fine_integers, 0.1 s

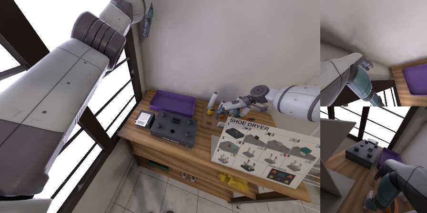R 569 -475 107, -15 7 -99, 39 92 1, 46, tips 21 12 153, 21 103 155, 8 54 93. L 923 47 549, -26 22 -94, -96 -4 26, 119, tips 21 14 152, 30 -130 154, 6 -130 154. Base. Camera 132 -4 711, 69 -3 -72, -5 -100 0
56859,-47521,10664,-5930,-29178,-584,4593,2131,1241,15330,2146,10310,15467,841,5438,9280,92329,4657,54873,21812,-21564,-5467,11900,2141,1355,15193,2991,-12960,15360,579,-13011,15448,0,0,0

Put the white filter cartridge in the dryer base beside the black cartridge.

56666,-49324,9763,-5934,-29174,-495,4588,2134,1233,15329,2149,10366,15466,843,5467,9230,92384,4653,54902,21813,-21567,-5469,11900,2141,1350,15194,2991,-12957,15361,579,-13008,15449,-8,-8,4
